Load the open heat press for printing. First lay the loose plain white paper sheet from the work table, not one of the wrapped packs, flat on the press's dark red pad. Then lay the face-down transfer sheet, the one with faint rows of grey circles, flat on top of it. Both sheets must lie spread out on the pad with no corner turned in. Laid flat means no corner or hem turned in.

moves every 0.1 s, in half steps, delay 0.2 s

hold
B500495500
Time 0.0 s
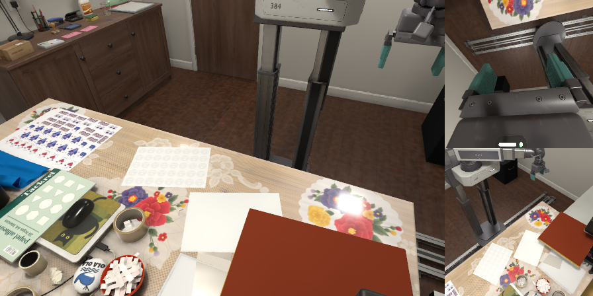C541 R600566395500600500409500540094e592517418

B500483500
B500471500
B500467500
B500476500
hold
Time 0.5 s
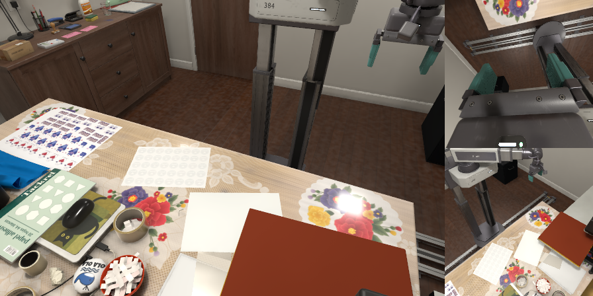C541 R591566399500600500409500540094e583517422

hold
hold
hold
hold
hold
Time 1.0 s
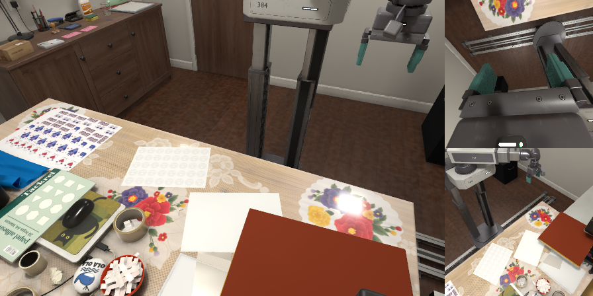C541 R589566400500600500409500540094e581517423

hold
hold
hold
R500500500500462500476
R500500500500424500500
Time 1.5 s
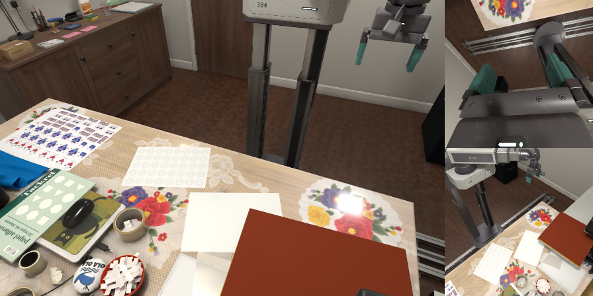C541 R589566400500600500409500540094e581517423

R500500500500402500500
R500500500500400500500
R500500500500400500500
R495500498500402500500
R466500496500424500500
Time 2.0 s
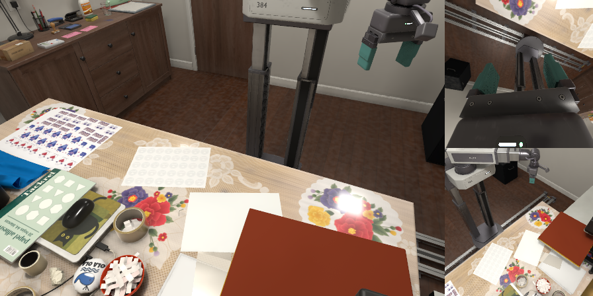C541 R589566400500600500405500469074e581517423

R434500492500450500500
R403500488502464499500
R389500487502466499500
R381500484502464499500
R381500484500464500500
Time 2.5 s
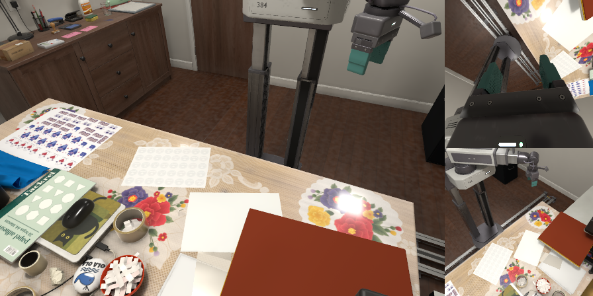C541 R573566398501600501430501429070e568517422

R381500484500464500500
R381500484501462502500
R381500484501462502500
R381500484501462502500
R379500485501464502500
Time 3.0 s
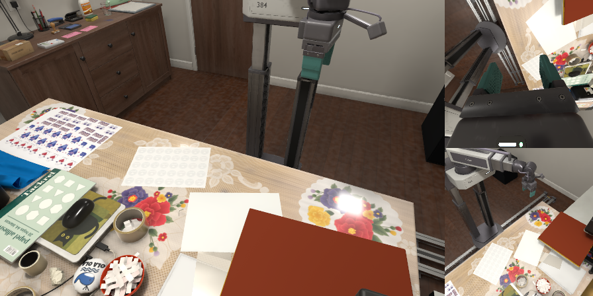C541 R545566394502600502455503411070e545517418

R379500485503464501500
R381500484503462501500
R382500483501464502500
R392500485501466502500
R408500488501472502500
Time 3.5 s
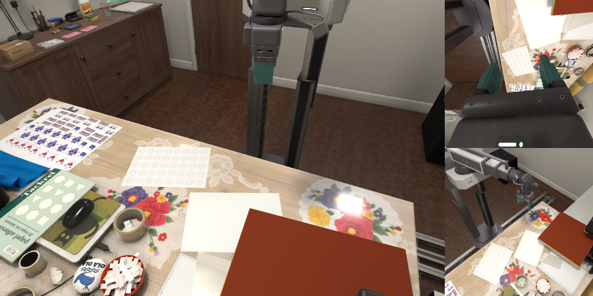C541 R516566391501600504485504401070e522517413

R442500493501482502500
R473500496
hold
hold
hold
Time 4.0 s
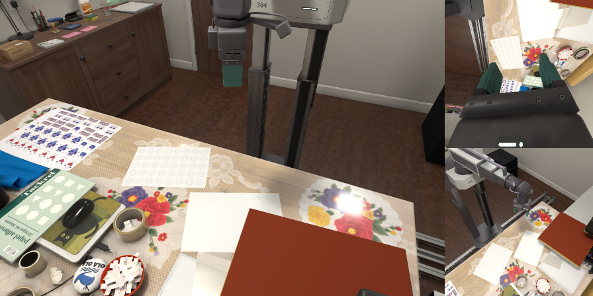C541 R504566390500600504499504400070e511517411

R500504500
R502510499
R502518499e500518500
R500524500e500524500
R500532500e500532500
R500538500e500538500
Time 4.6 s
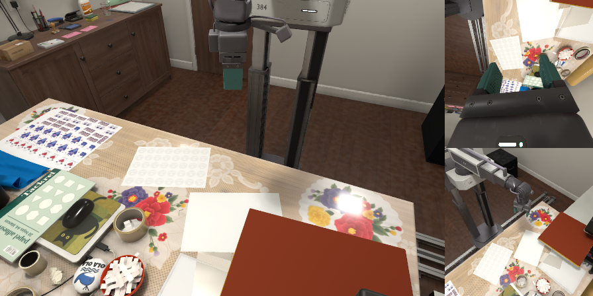C541 R504569389500600504498504400070e512520411

R500546500e500544500
R500552500e500548500
R500558500e500550500
R500562500e500550500
R500564500e500550500
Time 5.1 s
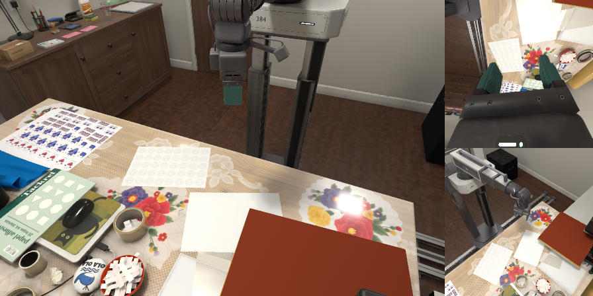C541 R504580389500600504498504400070e512531411

R500562500e500550500
R500564500e500550500
R500566500e500550500
R500564500e500550500
R500564500e500550500
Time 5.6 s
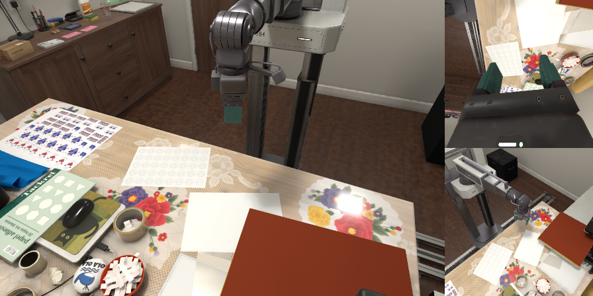C541 R504592389500600504498504400070e512544411

R500564500e500550500
R500564500e500550500
R500564500e500550500
R500564500e500550500
R500564500e500550500
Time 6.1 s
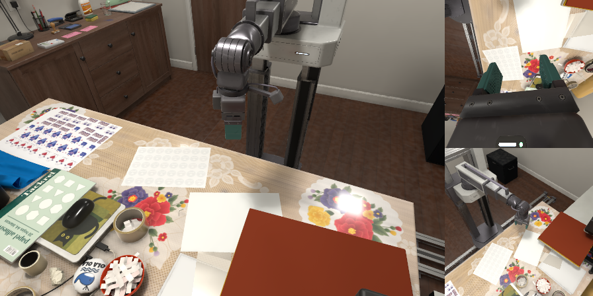C541 R504605390500600504498504400070e512556411

R500562500e500550500
R500564500e500550500
R500564500e500550500
R500564500e500550500
R500564500e500550500
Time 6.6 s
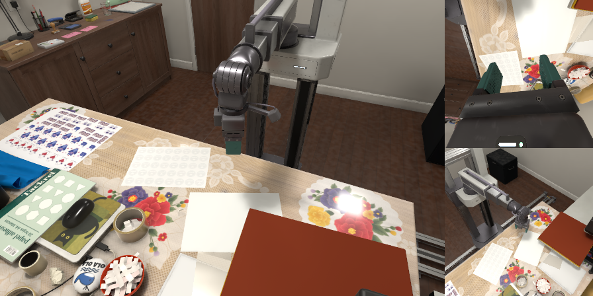C541 R504617389500600504498504400070e512569411

R500562500e500550500
R500562500e500550500
R500566500e500550500
R500564500e500550500
R500564500e500550500
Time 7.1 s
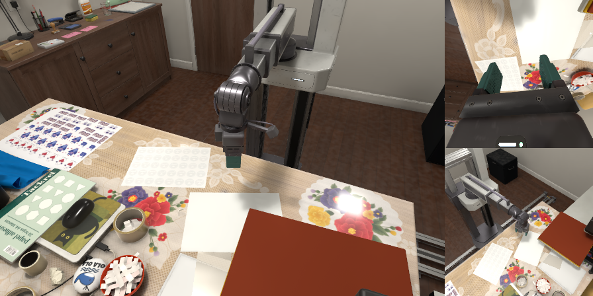C541 R504630390500600504498504400070e512581411

R500562500e500550500
R500562500e500550500
R500562500e500550500
R500562500e500550500
R500564500e500550500
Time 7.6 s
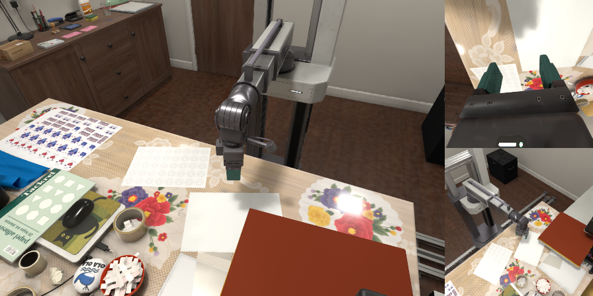C541 R504642390500600504498504400070e512594411

R500562500e500550500
R500564500e500550500
R500564500e500550500
R500562500e500550500
R500556500e500550500
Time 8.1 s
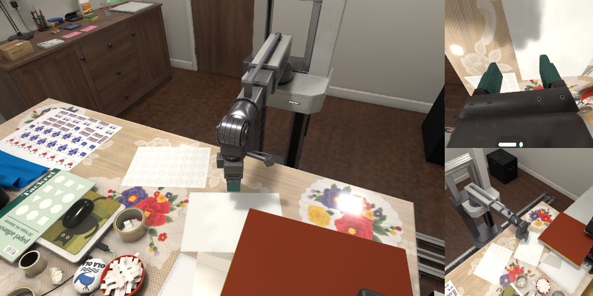C541 R504655390500600504498504400070e512606411

R500550500e499550498
R500540500e499540498
R500526500e500526500
R500514500e500514500
hold
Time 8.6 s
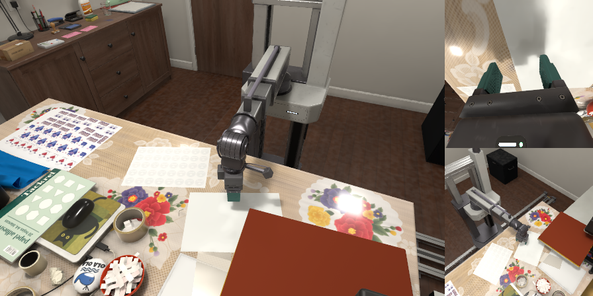C541 R504665390500600504498504400070e512616411

R500502500
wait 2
R500504500
R500512500e500512500
R500524500e500524500
R500528500e500528500
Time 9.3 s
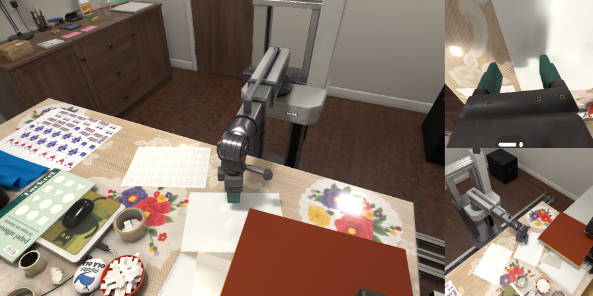C541 R504666390500600504498504400070e512618411

R500520500e500520500
hold
hold
hold
R500504500
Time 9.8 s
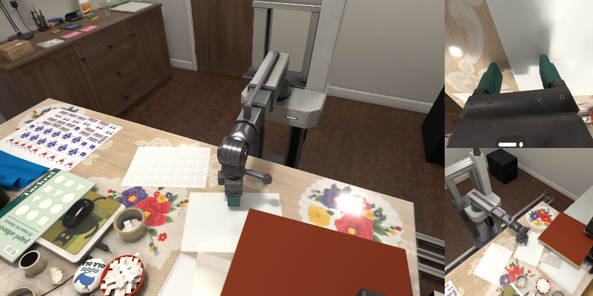C541 R504670390500600504498504400070e512622411

R500512500e500512500
R500518500e500518500
R500514500e500514500
hold
hold
hold
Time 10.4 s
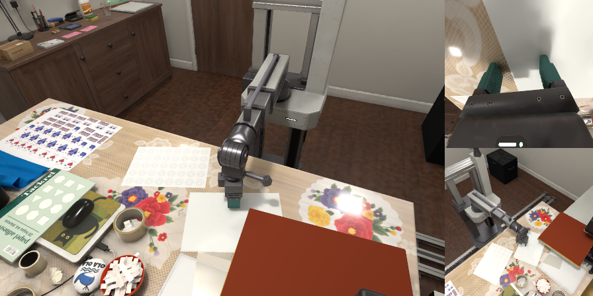C541 R504673390500600503498503400070e512624411

R513502507504506500500
R531502515504512500500
R559502530504522500500
R583502542504532500500
R605500548506536499500
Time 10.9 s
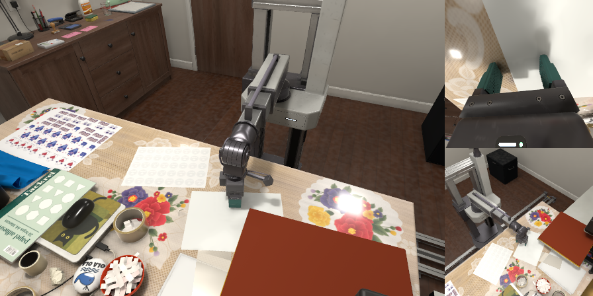C541 R507673391500600502493502400070e516624415

R615500550505536497500
R619500545505530497500
R619500541505524497500
R623500534505516497500
R622500530505510497500
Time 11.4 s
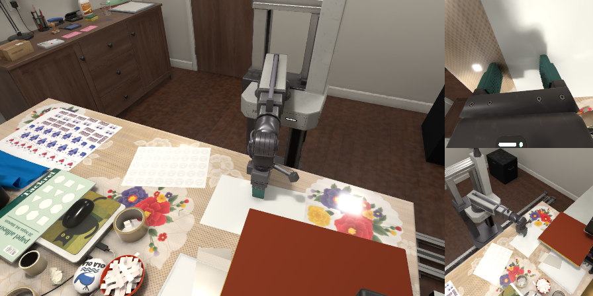C541 R532673401500600502466502406070e538624426

R624500524
R625500517
R627502514
R627502509
R626500507
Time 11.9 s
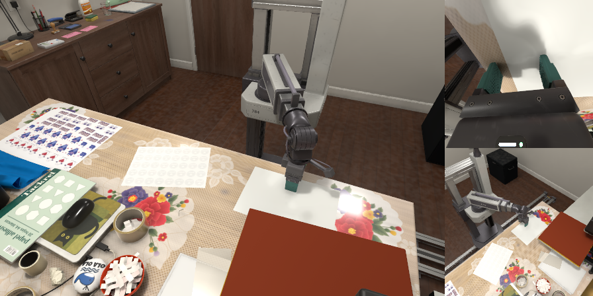C541 R561673407500600502460502408070e560624430

R628500506
R628500506
R623500505
R611500504
R591502506504498498500
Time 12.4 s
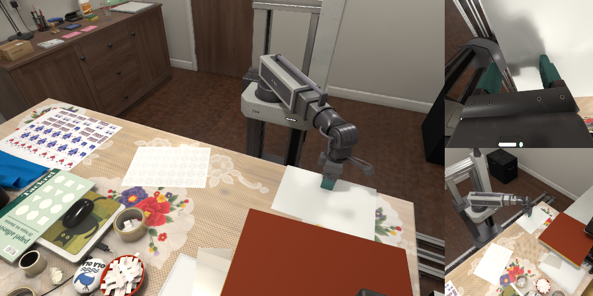C541 R591673408500600502460502408070e584624430

R561502508492498502500
R537500510481500508500
R516496509472500511500
R507490505466500513500
R503488505463500515500
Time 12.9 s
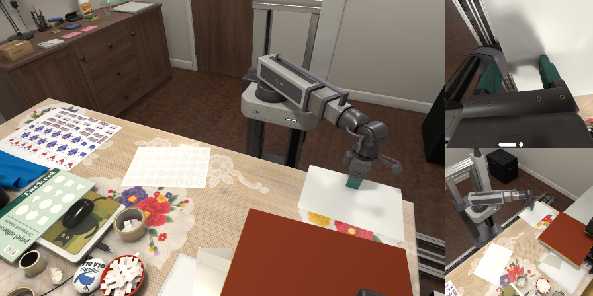C541 R607673409497600494460493408070e597624435

R503482505463500515500
R503478505463500515500
R503472505461500516500
R503468505461500516500
R503464505461500516500
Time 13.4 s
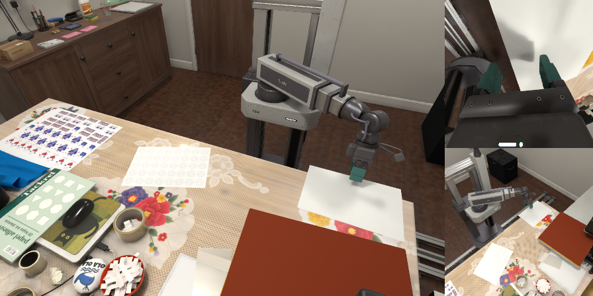C541 R608669411484592464464461416070e601624449

R503460505461498516500
R503456505461498516500
R501452506461500516500
R501450506461500516500
R502448504463500515500
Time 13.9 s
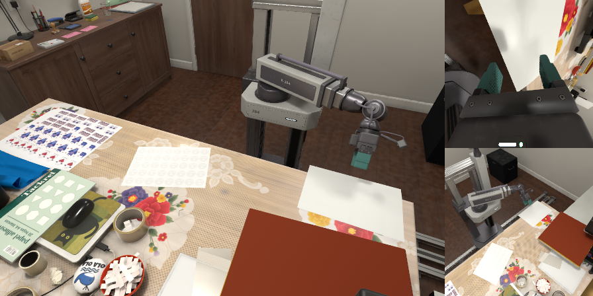C541 R608660412473573437472431433070e605624462

R502448504465500514500
R501456502473500512500
R501470502481500508500
R500484500
R500494500
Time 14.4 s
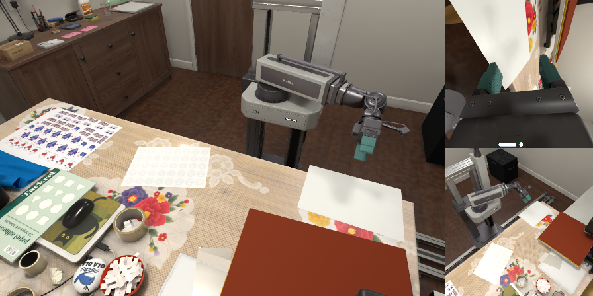C541 R609649413466549420481413455070e607625468

hold
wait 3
R500504500
R500516500e500518500
R500532500e500534500
R500548500e500544500
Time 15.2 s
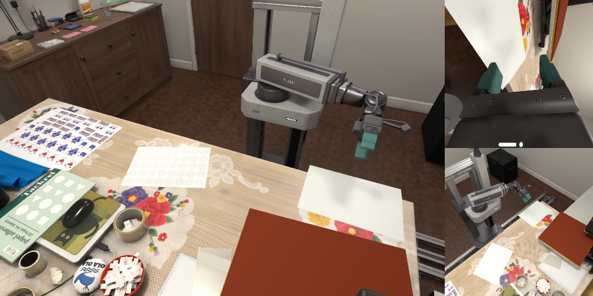C541 R609648413465547419481412456070e607625469

R500560500e499550498
R500564500e501550497
R500560500e499550498
R500558500496500502500e500550500
R500556500e500550500
